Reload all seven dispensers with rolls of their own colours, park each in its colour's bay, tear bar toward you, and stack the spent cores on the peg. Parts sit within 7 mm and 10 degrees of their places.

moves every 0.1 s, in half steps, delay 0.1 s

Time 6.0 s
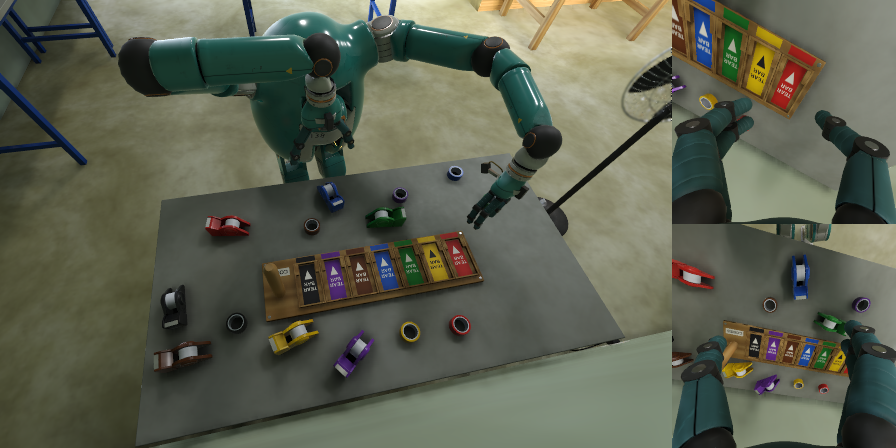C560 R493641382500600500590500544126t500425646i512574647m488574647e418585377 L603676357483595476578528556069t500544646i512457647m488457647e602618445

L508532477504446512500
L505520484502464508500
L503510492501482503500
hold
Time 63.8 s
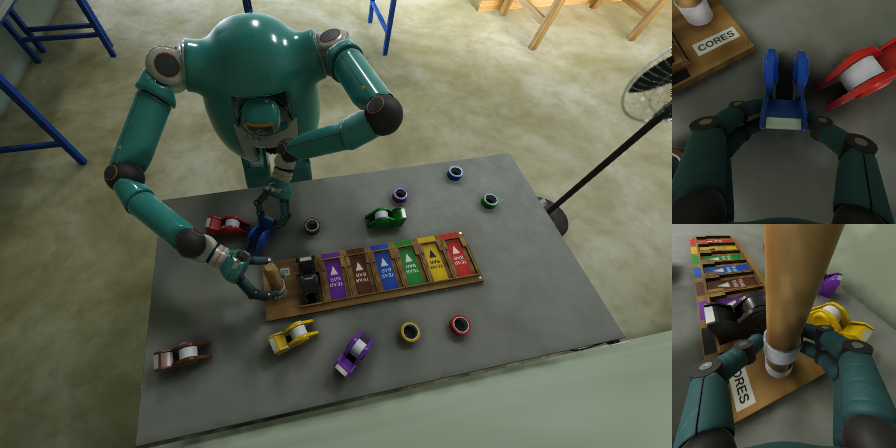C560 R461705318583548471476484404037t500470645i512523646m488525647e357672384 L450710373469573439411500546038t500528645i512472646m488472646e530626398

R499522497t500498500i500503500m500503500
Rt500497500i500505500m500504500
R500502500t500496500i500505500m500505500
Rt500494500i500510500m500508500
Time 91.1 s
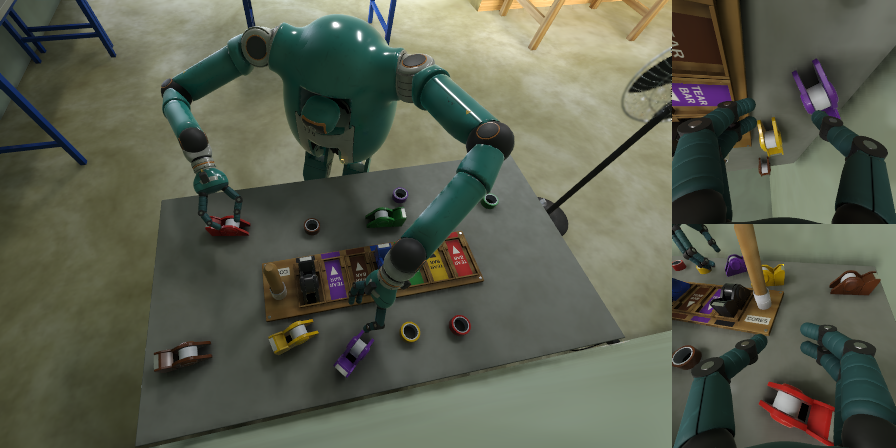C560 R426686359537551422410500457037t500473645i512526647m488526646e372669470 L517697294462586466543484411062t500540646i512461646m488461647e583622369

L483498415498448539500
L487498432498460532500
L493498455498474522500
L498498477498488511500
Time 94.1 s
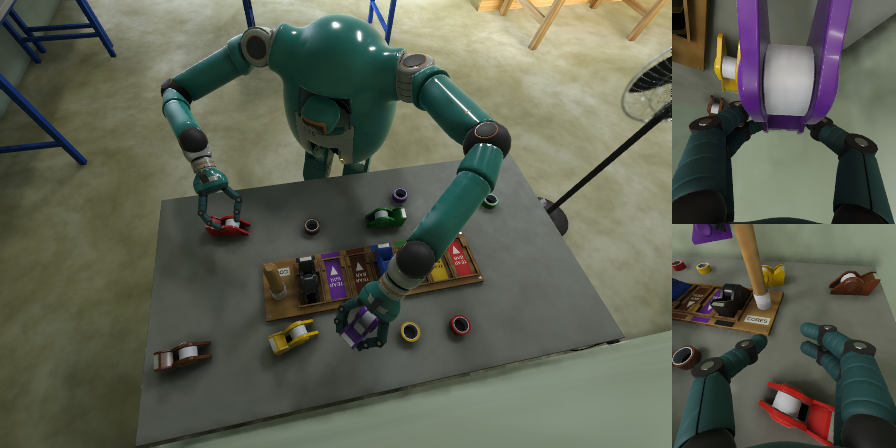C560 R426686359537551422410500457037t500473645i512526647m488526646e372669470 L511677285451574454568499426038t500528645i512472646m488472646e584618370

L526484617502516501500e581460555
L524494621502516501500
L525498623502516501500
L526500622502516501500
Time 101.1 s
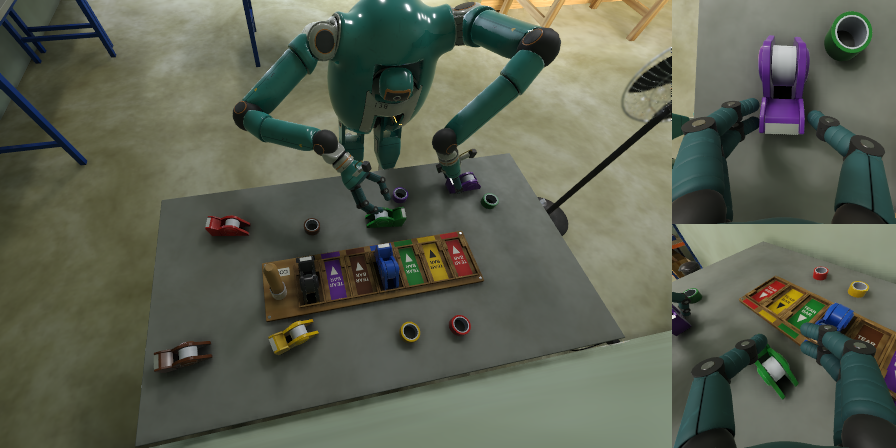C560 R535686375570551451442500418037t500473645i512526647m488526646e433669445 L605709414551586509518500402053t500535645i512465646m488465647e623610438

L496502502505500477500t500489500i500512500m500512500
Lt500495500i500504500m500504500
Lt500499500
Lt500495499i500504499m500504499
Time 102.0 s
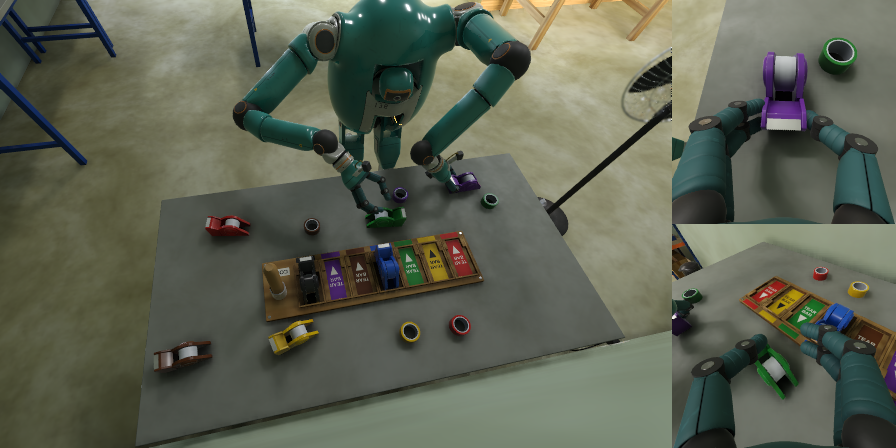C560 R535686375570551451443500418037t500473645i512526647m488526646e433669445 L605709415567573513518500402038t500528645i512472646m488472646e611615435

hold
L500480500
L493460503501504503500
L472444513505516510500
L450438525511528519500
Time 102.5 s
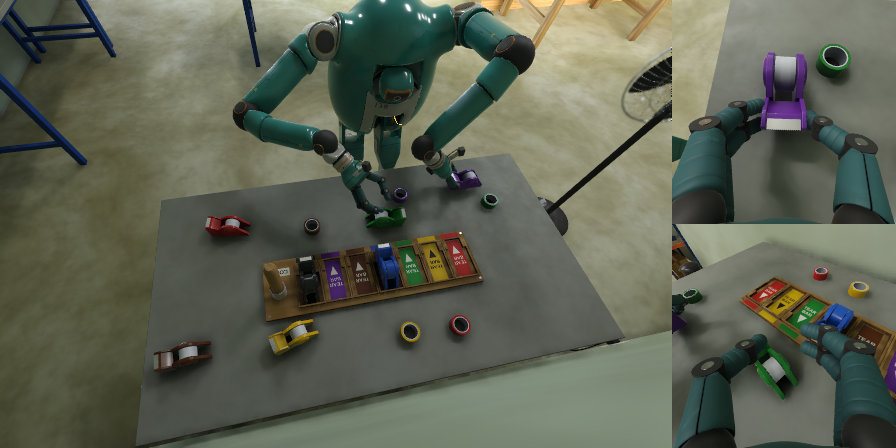C560 R536686375570551451443500418037t500473645i512526647m488526646e433669445 L602702416565575510513502401038t500528645i512472646m488472646e613608437

L429436535513542528500
L415436543514554530500
L408436546512558529500e506440528
R499500502t500496500i500505500m500505500 L410438544510560528500e504448527
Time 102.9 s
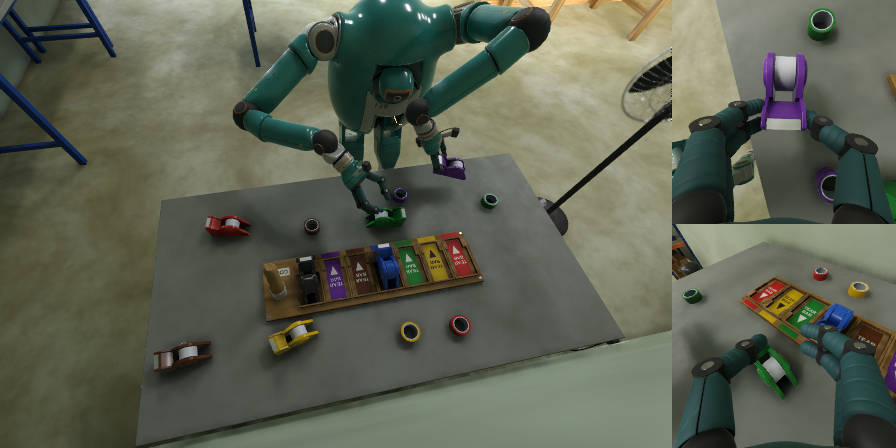C560 R536686375570551451443500418037t500473645i512526647m488526646e433669445 L584688424549587496474510404038t500528645i512472646m488472646e615595443

R490494512503494509500t500491500i500509500m500509500 L410444539507564526500e502460523
R478488526507486519500 L407452533504566524500e496470517
R463478545512474529500t500495500 L408468521499568521500e489482510
R452474559519466536500 L411484509495568518500
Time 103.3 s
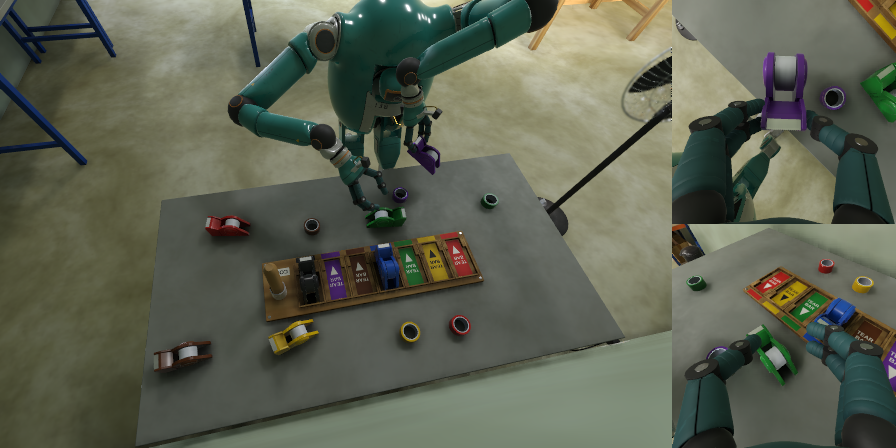C560 R531684381567563461452497413053t500465645i512534647m488534646e429659444 L564678431526594479429504429038t500528645i512472646m488472646e614588446

R452468559521464537500 L413500494490568515500
R458474549520466535500 L415520483488568511500
R477476514518482528500 L418532468483568508500
R495480478513500525500 L420544458477568506500e465534480
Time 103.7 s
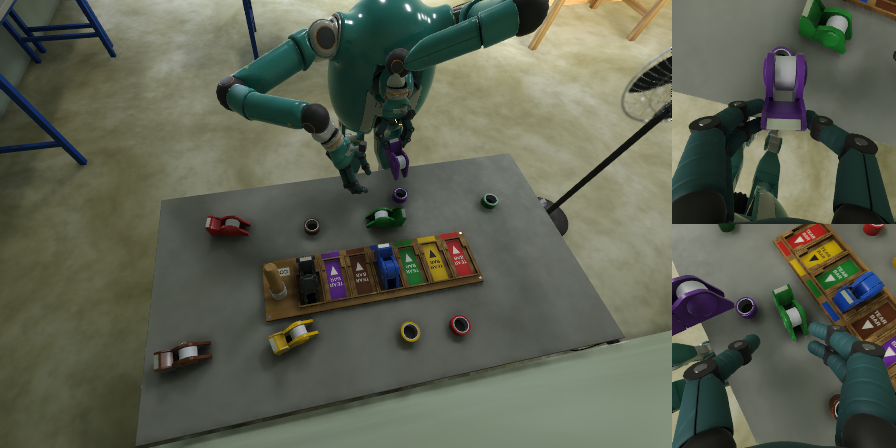C560 R522679391555582484471501404054t500464645i512535647m488535646e429646441 L544681427503593462404492474038t500528645i512472646m488472646e608592444

R509490456508514524500 L424558448473564504500e459544478
R511504450504518527500 L426566442470562502500e458554477
R495528475507510538500 L427568440467560500500
R474556507515498550500 L430570443464556496500
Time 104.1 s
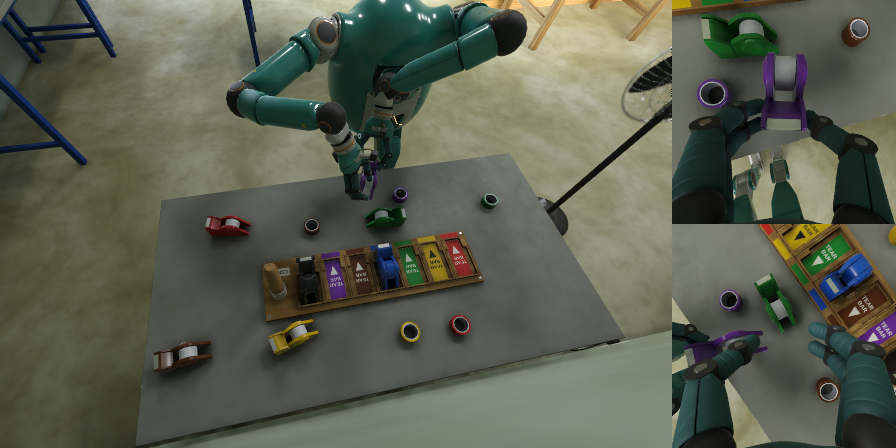C560 R522680383534593485463499407054t500464645i512535647m488535646e440643430 L527694415480583447403491523038t500528645i512472646m488472646e599603439

R460570529521490556500 L445564452469542497500
R456572538523486553500 L464556467478528498500
R465558535520486542500 L481548481487516499500
R478538524515490529500 L494538491e489532495
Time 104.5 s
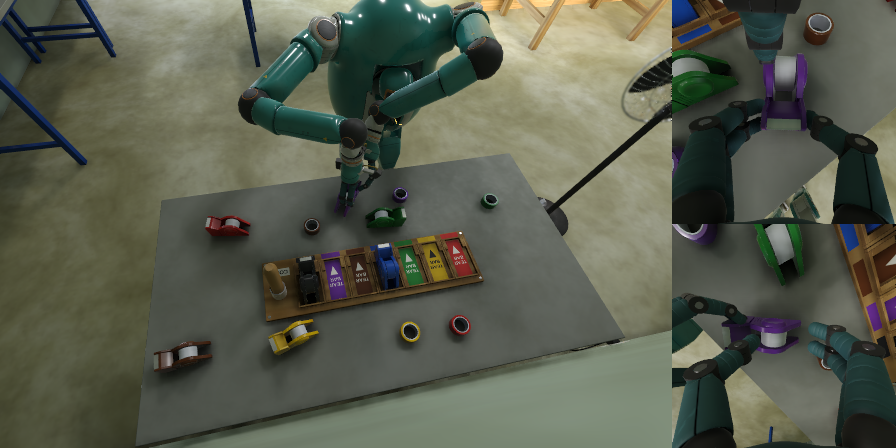C560 R512695390498600502471501404054t500464645i512535647m488535646e448644424 L517707407468574440412500547038t500528645i512472646m488472646e593616436

R488518511506494516500 L499522497e494514498
hold
R499502502
hold
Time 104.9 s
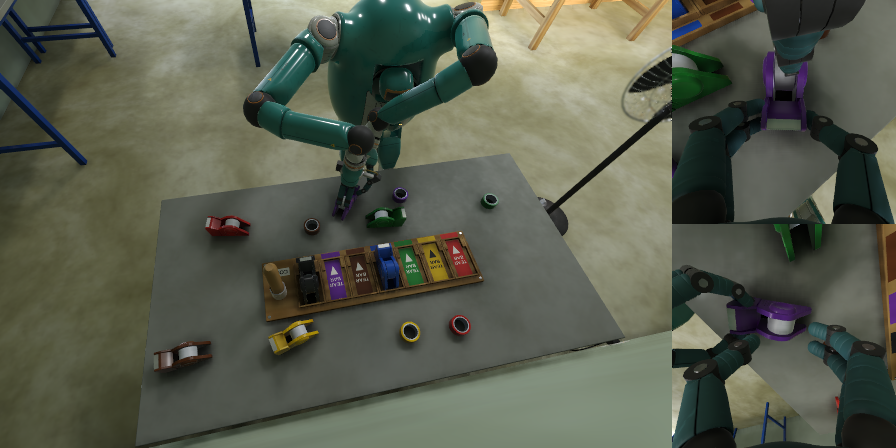C560 R510697392491599504474502403054t500464645i512535647m488535646e450645423 L517709407468573440412500547038t500528645i512472646m488472646e592618436

R500504500
R503522499
R506544499
R504552498502500501500
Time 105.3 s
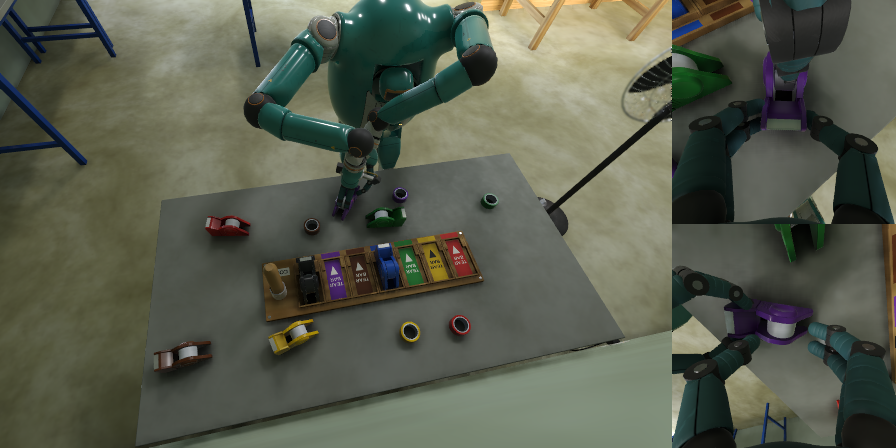C560 R511702392491599504474502403054t500464645i512535647m488535646e450648423 L517709407468573440412500547038t500528645i512472646m488472646e592618436

R501548498
R495532490
R490514482t500504500i500496500m500496500
R488510478t500505500i500495500m500495500
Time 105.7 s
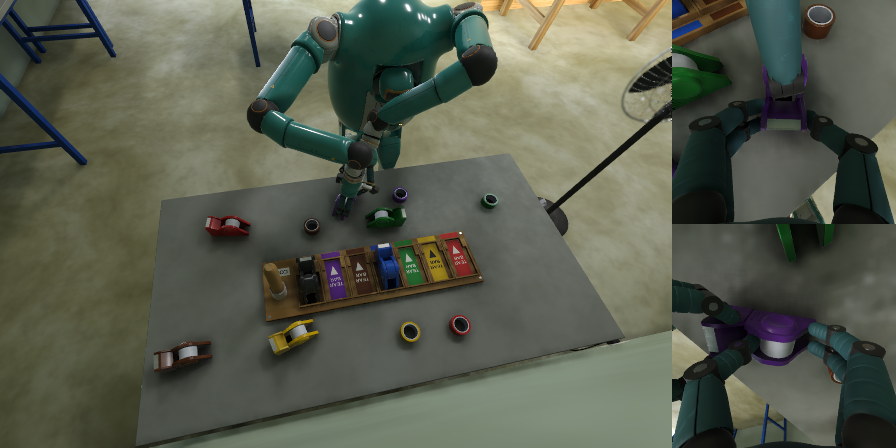C560 R510709390490599505474503403054t500464645i512534647m488535646e451651423 L517709407468573440412500547038t500528645i512472646m488472646e592618436

R488514478t500501500i500495500
R486518477t500501500i500495500m500495500
R486520477i500495500m500495500
R489516481t500501500i500499500m500500501
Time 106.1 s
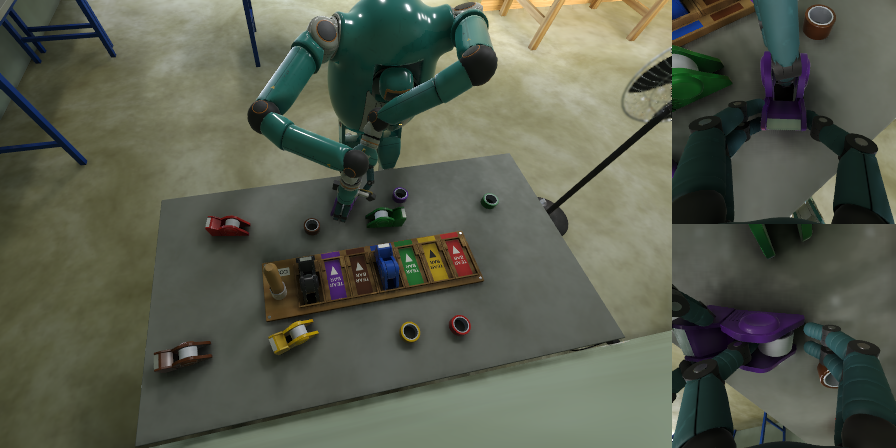C560 R507713385490599505474503403048t500463646i512528647m488529646e452652424 L517709407468573440412500547038t500528645i512472646m488472646e592618436

R491510485t500508499i500496499m500497500
R495504490t500517496i500490497m500491497
R498498496t500526492i500482494m500482494
R497486493t500522493i500483495m500483495
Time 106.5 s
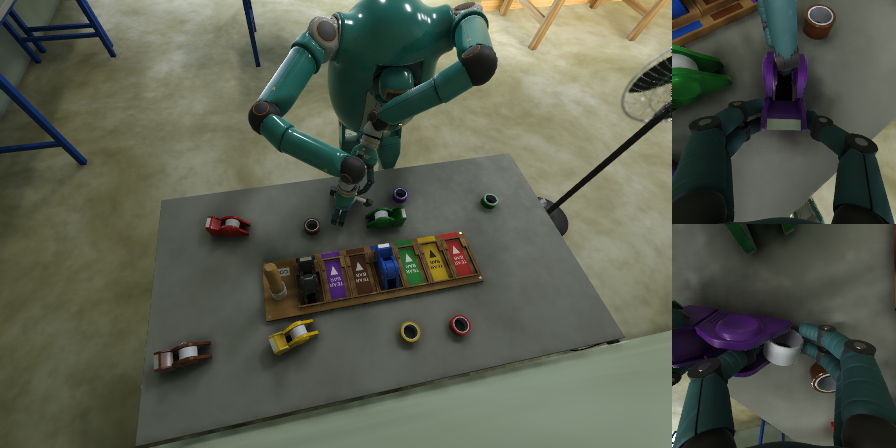C560 R506714383490599505474502403035t500472644i512522645m488526646e452652423 L517709407468573440412500547038t500528645i512472646m488472646e592618436

R494470487t500513497i500492499m500484497
R493450486t500503500i500503502m500488498
R494434487t500499501i500509503m500490498
R495438490t500498501i500509503m500492498
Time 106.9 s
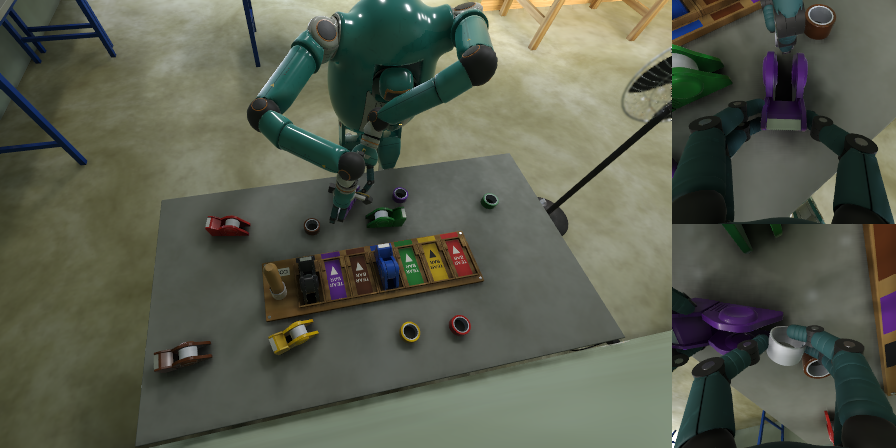C560 R505704380490599505474502403030t500474644i512514644m488528647e452648423 L517709407468573440412500547038t500528645i512472646m488472646e592618436

R495452492t500499501i500507503m500494499
R498474496t500499500m500496499
Ri500503501
R500500500m500498500
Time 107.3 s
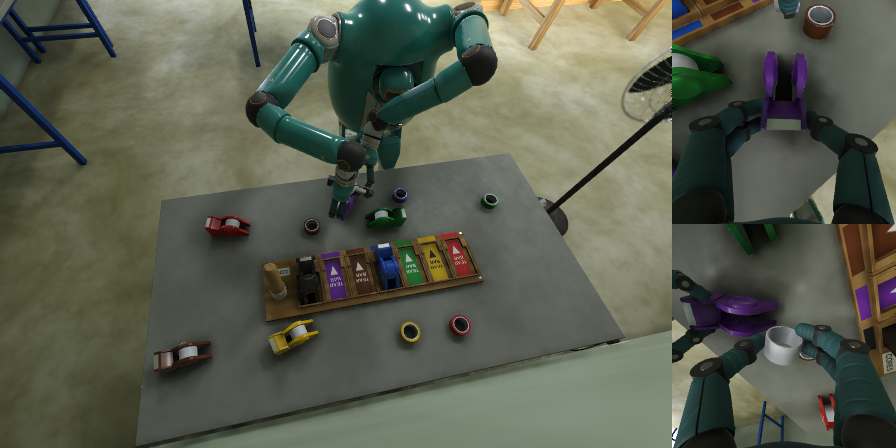C560 R504697379490599505474502404036t500470645i512521646m488526646e452645422 L517709407468573440412500547038t500528645i512472646m488472646e592618436

Ri500502500
R500496500498500499500t500503500i500500499m500497500
R497480498493502496500m500496499
R493456493485506490500t500504500i500498500m500495499e471474515
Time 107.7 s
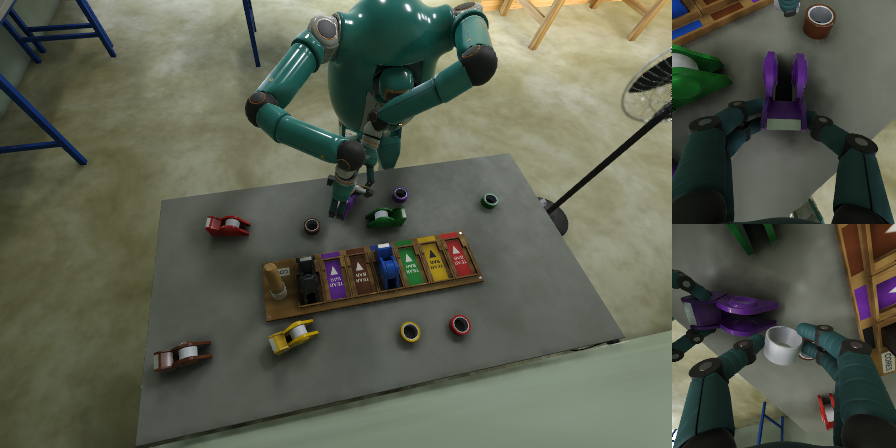C560 R504696379491600503473500404036t500471645i512522646m488526647e451644423 L517709407468573440412500547038t500528645i512472646m488472646e592618436

R487424487476510482500e453460524
R484398485470512476500t500503499
R479388481465512473500t500502499i500501500m500496499
R476380475463514469500t500501499m500497499
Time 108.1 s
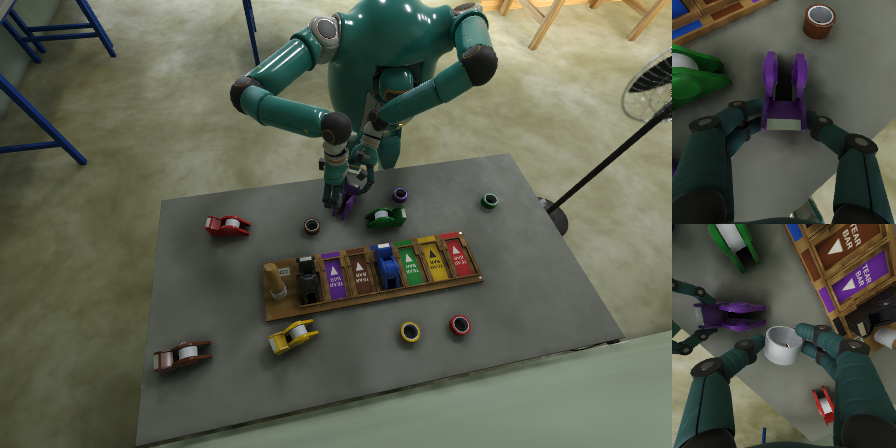C560 R501675374507598481464485408036t500471645i512520646m488526647e439635430 L517709407468573440412500547038t500528645i512472646m488472646e592618436

R466390464462514466500t500501500
R457404448460514462500
R443426430458514458500t500503500m500496500
R434446414458514458500i500499500
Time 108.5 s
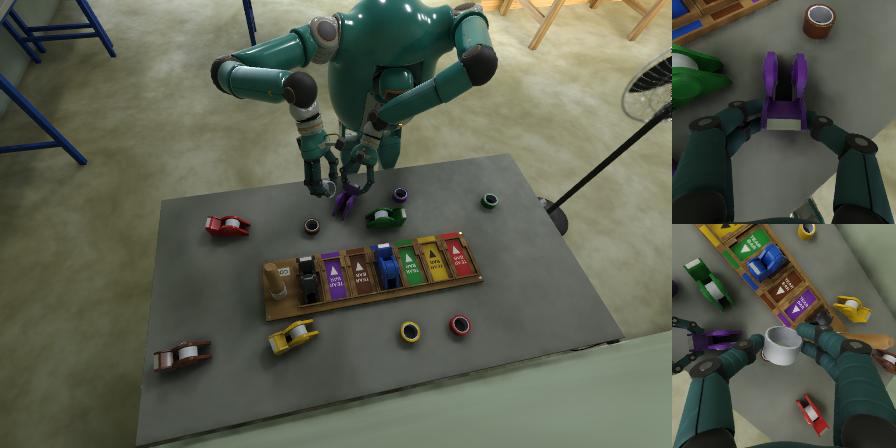C560 R494655365527585455451472418037t500470646i512522646m488526646e430630439 L517709407468573440412500547038t500528645i512472646m488472646e592618436

R429470404461512461500e467510543
R428488401466510461500
R427500400467508462500t500502499i500501500m500497499
R425506399467508462500t500501499
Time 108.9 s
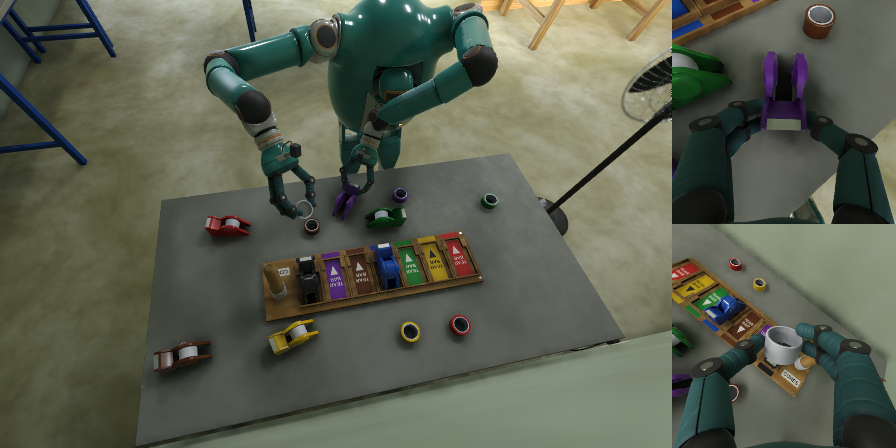C560 R477649341546556431434469432036t500471646i512521646m488526647e422636448 L517709407468573440412500547038t500528645i512472646m488472646e592618435

R427520400469508463500t500501500
R433530409471506464500
R449534431477504473500t500502500
R469530456483504482500t500503499i500499500
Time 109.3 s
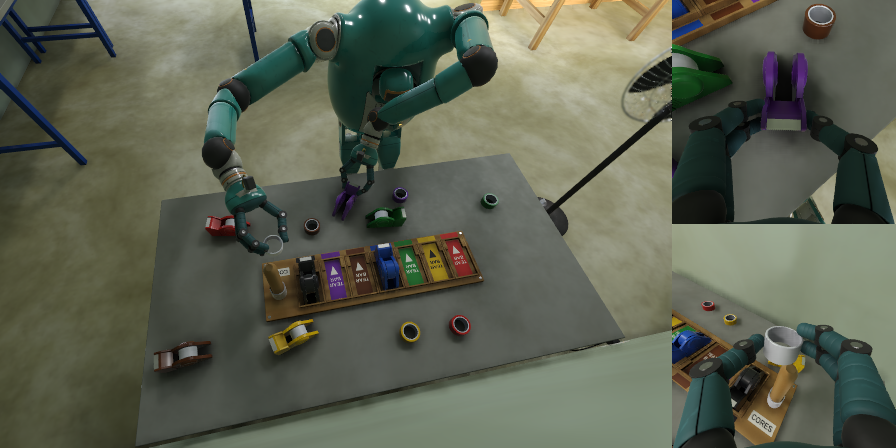C560 R464653323553530421425474440037t500470646i512522646m488526647e427650443 L517709407468573440412500547038t500528645i512472646m488472646e592618436

R487516480
hold
R501498498498500499500t500502500
Rt500501500i500501500
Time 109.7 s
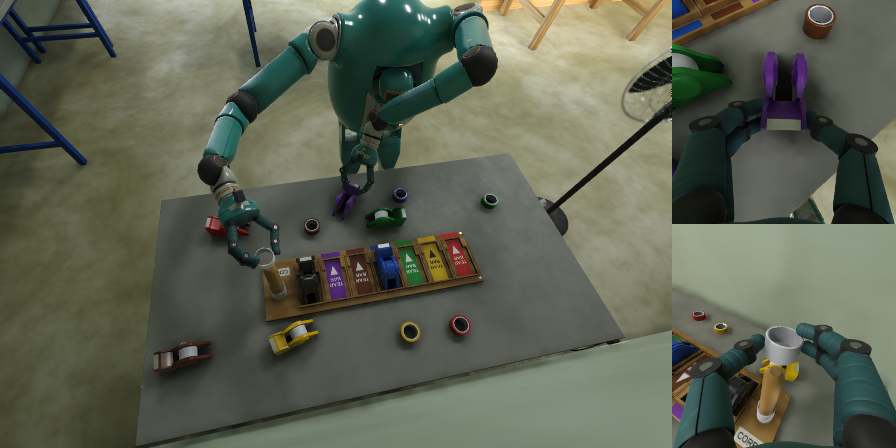C560 R461656319554522418422475442036t500471645i512521646m488526647e432657440 L517709407468573440412500547038t500528645i512472646m488472646e592618436

hold
R502504501
R500520500
R500540500501500503500t500502500
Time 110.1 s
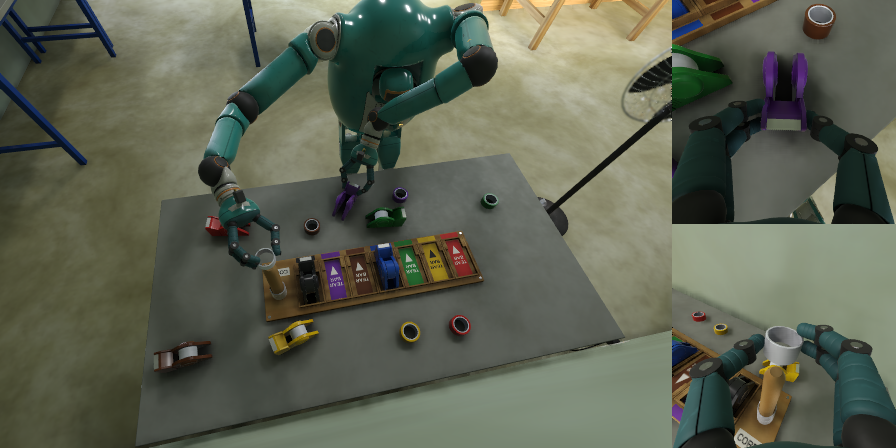C560 R462657319554522418422475442037t500470645i512522646m488526647e432659440 L517709407468573440412500547038t500528645i512472646m488472646e592618436

R500552500i500499500
R500554500499500502500
R500552500
R501546498
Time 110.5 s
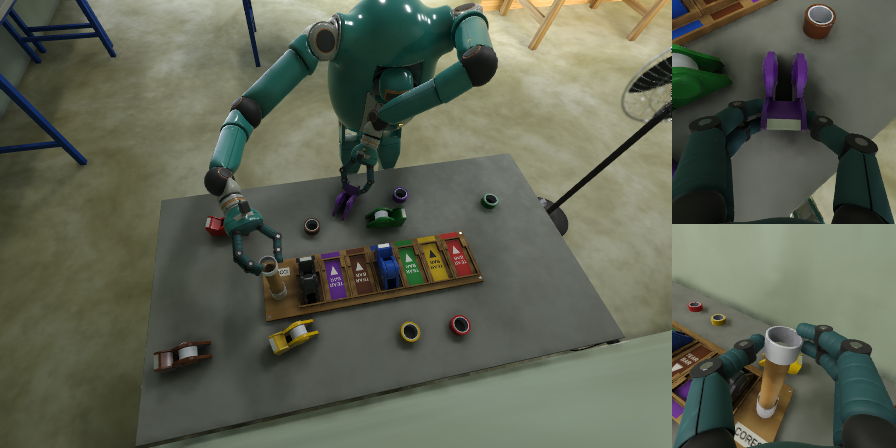C560 R462669319553523418423474442037t500470646i512521646m488526647e434665441 L517709407468573440412500547038t500528645i512472646m488472646e592618436

R501544498i500501500
R500548500503500502500
R501560498513500509500t500501499m500498499e509498494
R502578497522500514500e509486487
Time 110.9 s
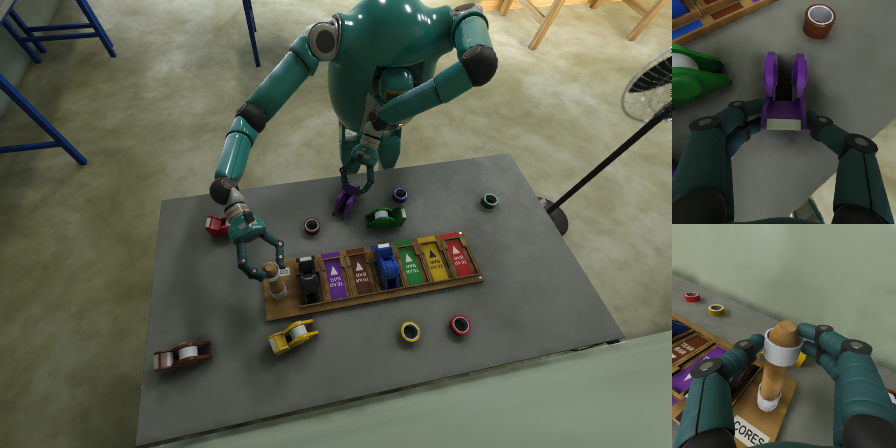C560 R462678319553525419423474442038t500470646i512524647m488526647e436668441 L517709407468573440412500547038t500528645i512472646m488472646e592618436

R504588498529500519500i500496500m500498500
R504592498530500520500t500502500i500496499m500498500
R502570497520500513500t500501500i500499500m500499500
R501550498510500507500t500499500i500502500m500501500
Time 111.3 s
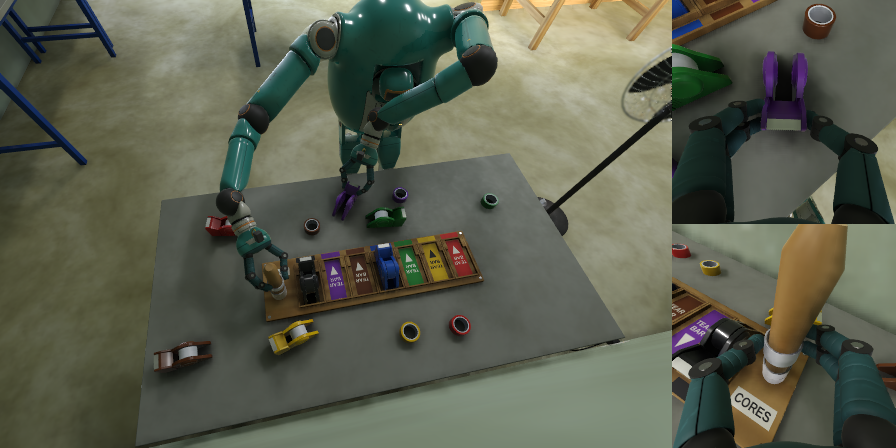C560 R462697319549547426426476437038t500470645i512524647m488526647e439666437 L517709407468573440412500547038t500528645i512472646m488472646e592618436

R500524500505500503500t500497500i500504500m500502500
Rt500496500i500505500m500504500
Rt500495500i500506500m500506500
Ri500508500m500507500
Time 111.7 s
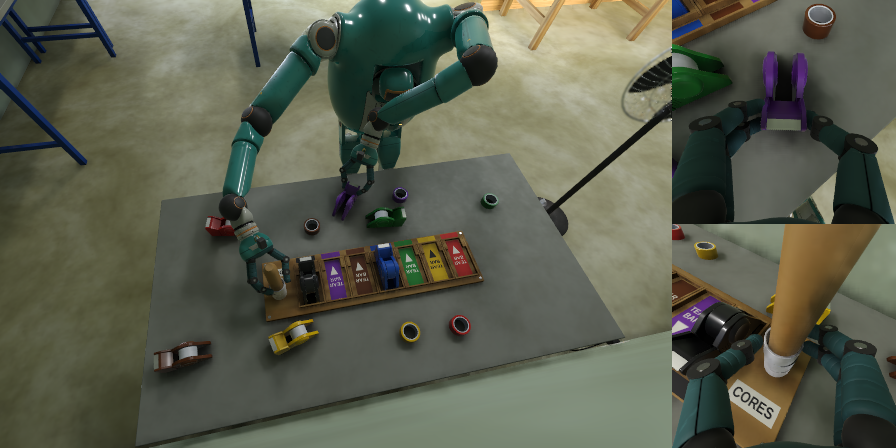C560 R462702319548550428427477436046t500466645i512529647m488530647e442666435 L517709407468573440412500547038t500528645i512472646m488472646e592618436

hold
hold
R498502499
hold
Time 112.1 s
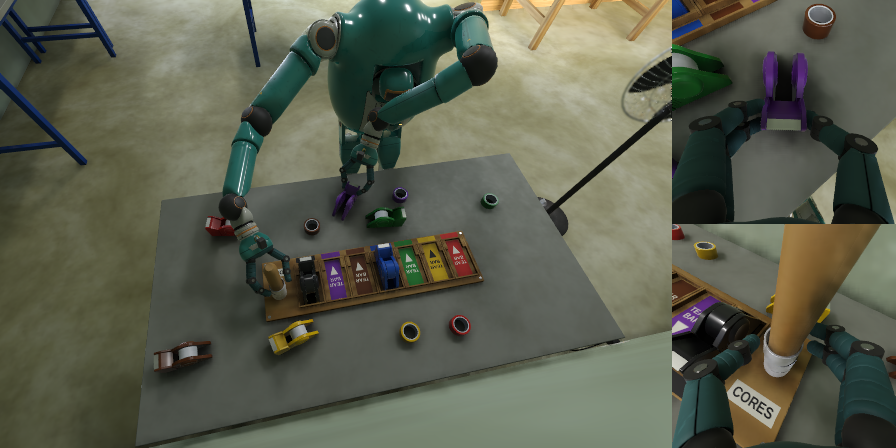C560 R462702319547550428427477436053t500464645i512534647m488534647e442666435 L517709407468573440412500547038t500528645i512472646m488472646e592618436

hold
hold
R487494516
R477486535
R471472555507500500500
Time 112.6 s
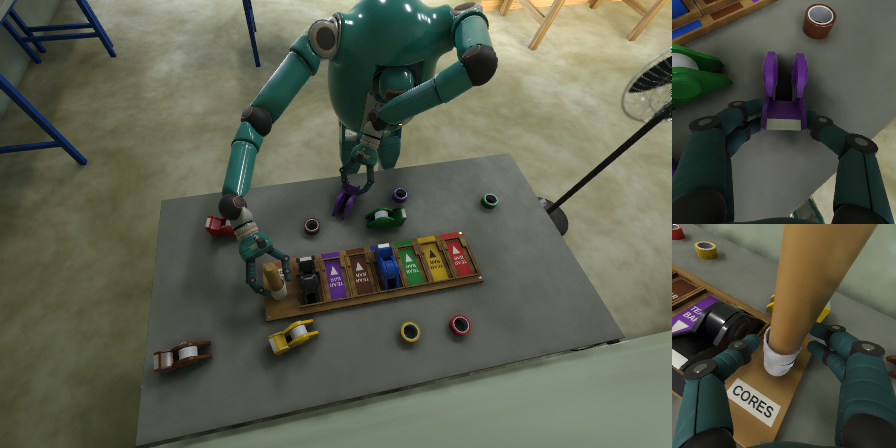C560 R461701320547550428427477436053t500464645i512534647m488534647e440666436 L517709407468573440412500547038t500528645i512472646m488472646e592618436

R475456567518502498500t500496500i500504500m500504500
R497434574541504496500t500493500i500507500m500508500
R519418577560508496500i500507500m500507500
R535412578570512498500
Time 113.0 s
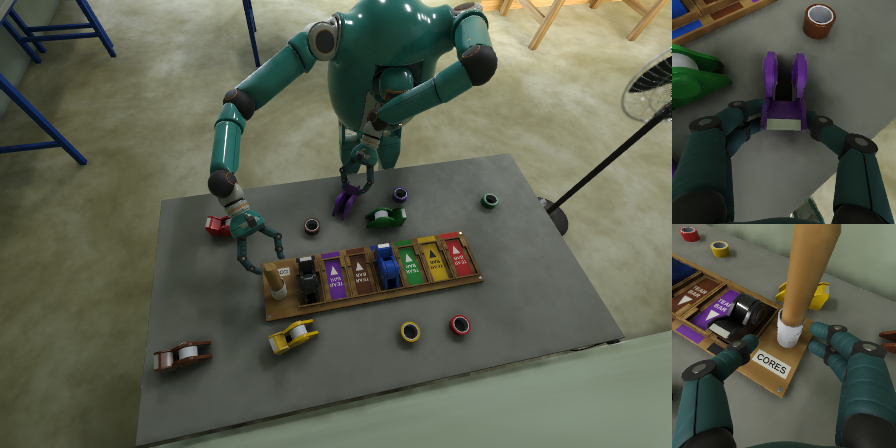C560 R457692334547560435425488435059t500461645i512537647m488537647e427657446 L517709407468573440412500547038t500528645i512472646m488472646e592618436

R548420577574516503500
R575442568569520511500
R599466557559522519500
R617494540547522523500e562478433
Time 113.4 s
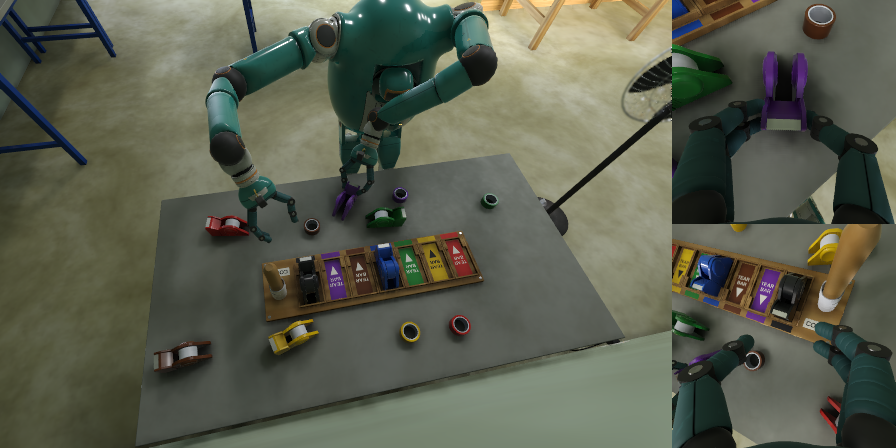C560 R470676353536589472415518450067t500457645i512542647m488542647e431638438 L517709407468573440412500547038t500528645i512472646m488472646e592618436

R625512528536520526500e576490430
R627522525531518525500e589500429
R624522526527516525500e598502433
R621526533527516525500e604506439
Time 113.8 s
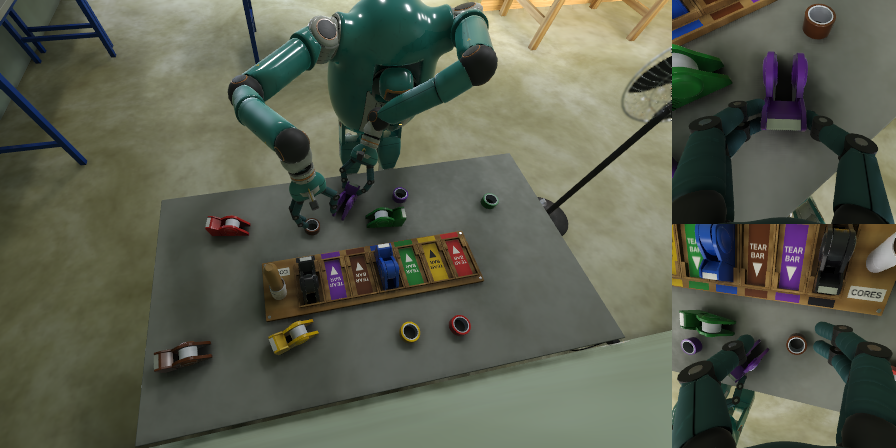C560 R493678359518598490407513466067t500457645i512542647m488542647e444637426 L517709407468573440412500547038t500528645i512472646m488472646e592618436

R620526540526514522500e608506448
R615530546527512520500e605502459
R611530553529508519500e602492468
R604532560529506514500e593486477
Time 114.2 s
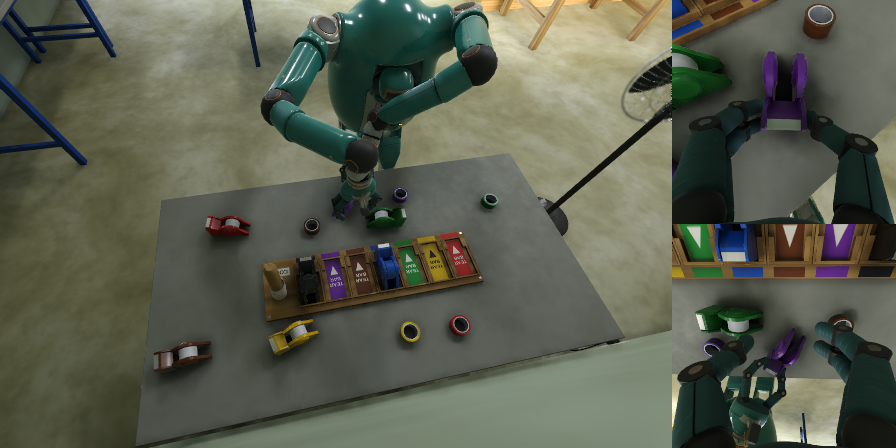C560 R518684368500600509403502478067t500457645i512542647m488542647e467638415 L517709407468573440412500547038t500528645i512472646m488472646e592618436

R602534566530504510500e590486487
R595534571529502507500e582502491
R589536577530500505500e576510497
R585538579529500502500e573520502
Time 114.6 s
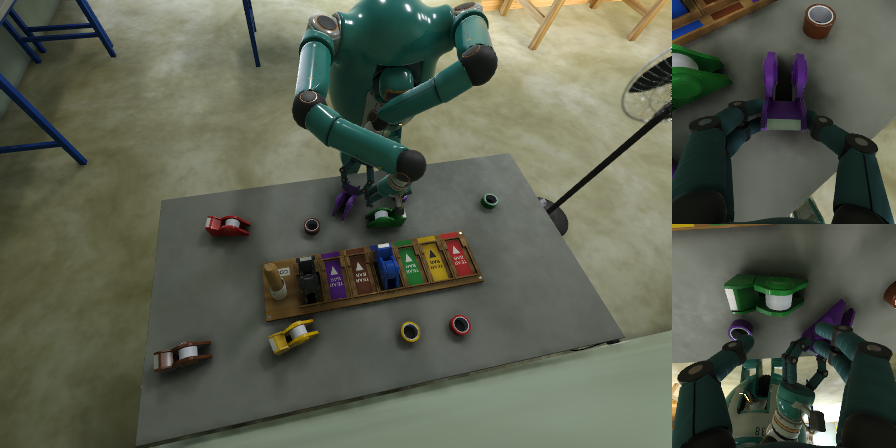C560 R543692386491594534402497481067t500457645i512542647m488542647e491637411 L517709407468573440412500547038t500528645i512472646m488472646e592618436

R580530571528500501500e569528507
R561526556523500501500e555530507
R540520538514500500500e536524507
R520508518507500500500e517510506
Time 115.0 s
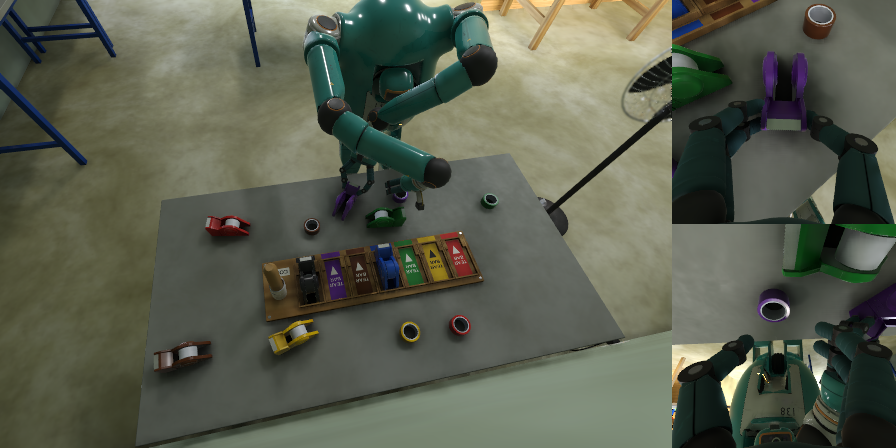C560 R557698399489586549402499480067t500457645i512542647m488542647e502641412 L517709407468573440412500547038t500528645i512472646m488472646e592618436

hold
hold
R498500499
R498502499
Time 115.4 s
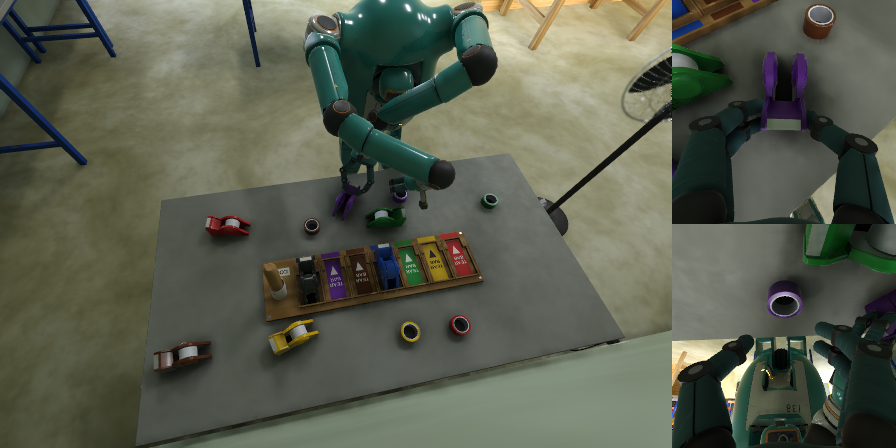C560 R560699402489585552402500480067t500457645i512542647m488542647e505642413 L517709407468573440412500547038t500528645i512472646m488472646e592618436

R499520502
R498540503
R497556505
R497562505t500504500i500496500m500496500
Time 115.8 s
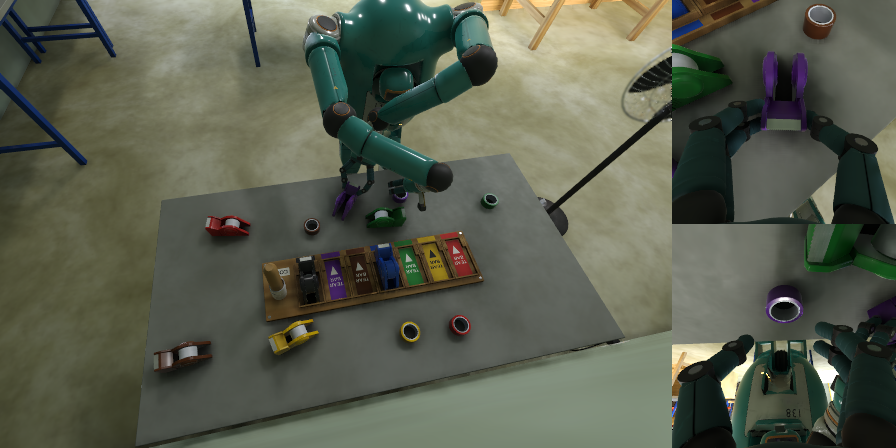C560 R559703402489585552402500480067t500457645i512542647m488542647e504645413 L517709407468573440412500547038t500528645i512472646m488472646e592618436

R498556506t500512500i500488500m500488500
R500542504t500512500
R499522502t500507500i500493500m500493500
Rt500507499i500495499m500495499
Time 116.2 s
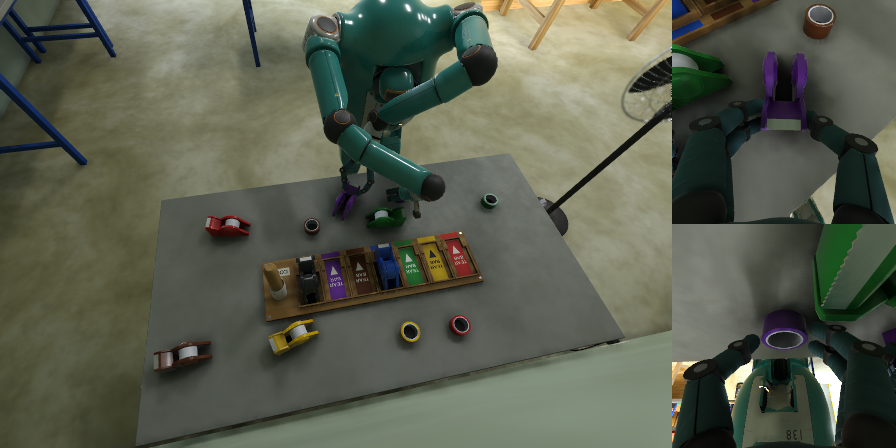C560 R559715403489585552402500480048t500467645i512532647m488532647e505652415 L517709407468573440412500547038t500528645i512472646m488472646e592618436

Rt500515496i500489497m500488497
Rt500524492i500482495m500481495
R500498500
R500478500t500524492i500482495m500481495
R503458499499502494500t500522493
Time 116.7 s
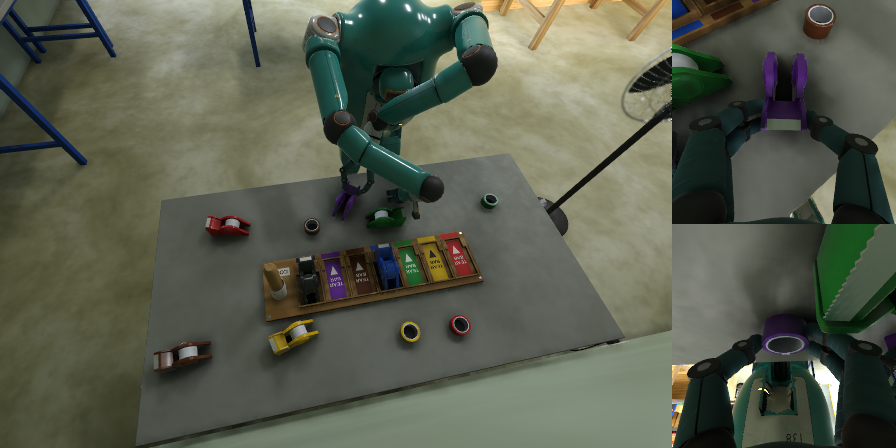C560 R559715403489585552402500480044t500470645i512531646m488531646e504651414 L517709407468573440412500547038t500528645i512472646m488472646e592618436

R512444500502508478500i500482496
R517440504504512460500t500521494i500483496m500482496e430488490
R511442498500514441500e395504496
R500446488496516426500e369524510
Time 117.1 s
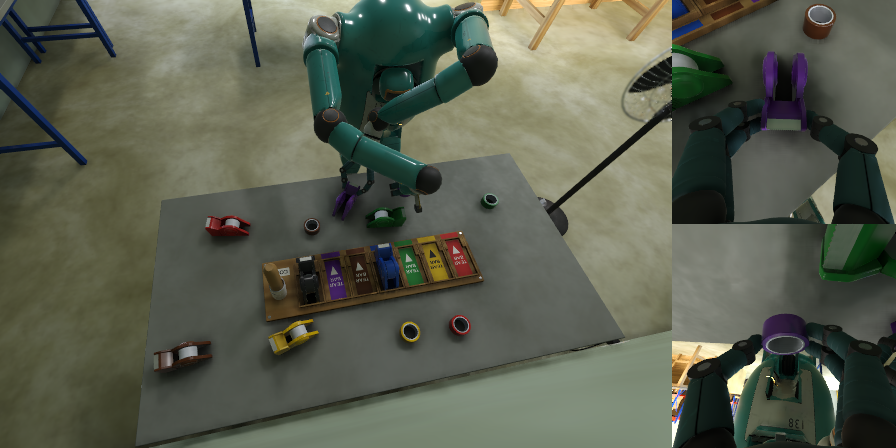C560 R562703404511584553403521486044t500470645i512530646m488531646e489649413 L517709407468573440412500547038t500528645i512472646m488472646e592618436

R475452476483516420500
R450458467468514420500
R422470462452508426500
R401480457440506435500
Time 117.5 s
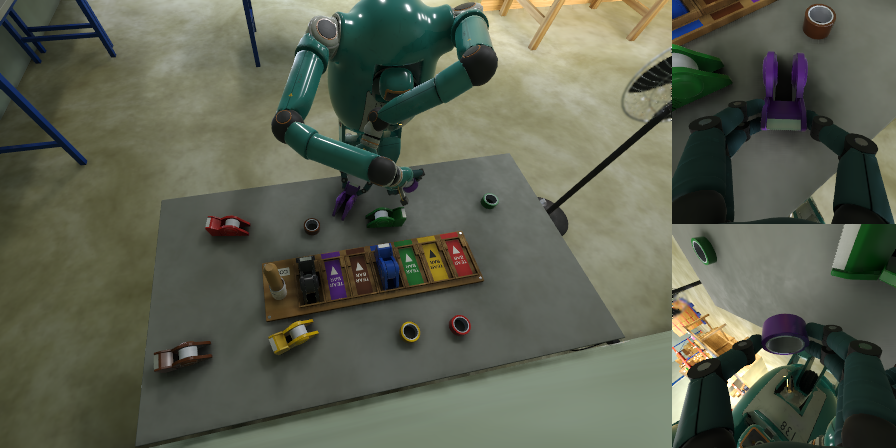C560 R556693398562570536430570486044t500470645i512530646m488531646e455657423 L517709407468573440412500547038t500528645i512472646m488472646e592618436

R385490461428504449500
R378498468418502461500
R377504480413500477500
R383510493407500492500
